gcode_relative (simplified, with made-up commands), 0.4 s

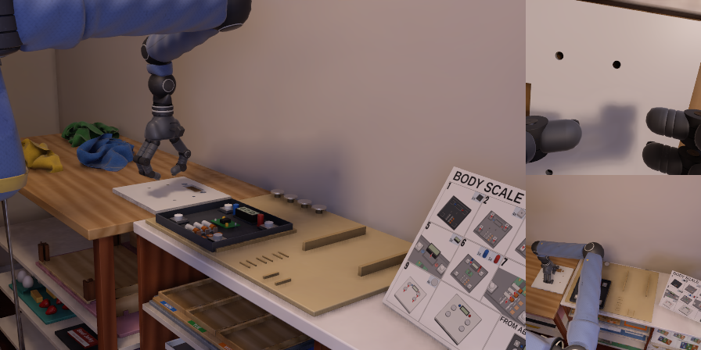R 694 274 74, 0 -1 -100, -100 -9 0, 48, tips 0 -36 159, 15 34 160, -15 35 160. Base. Camera -240 -1405 588, 59 77 -26, 80 -61 2

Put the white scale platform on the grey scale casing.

G91 G1 X1.9 Y15.3 Z-11.0 A0.3 B0.5 C-3.5 S48.6
